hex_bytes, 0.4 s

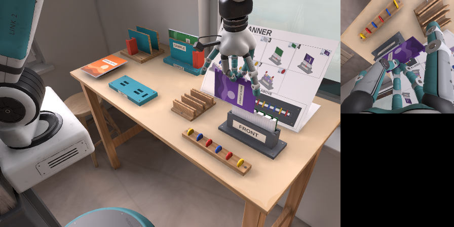R 152 376 632, 6 100 6, 73 -9 68, 0, tips 0 -6 146, 94 -31 143, 6 7 148, -6 7 148, -89 -29 145. Camera 1395, -6 61 79, 99 10 0

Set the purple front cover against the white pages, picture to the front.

5268667D5800800800FFF800800800800800800800800800800800800800800800
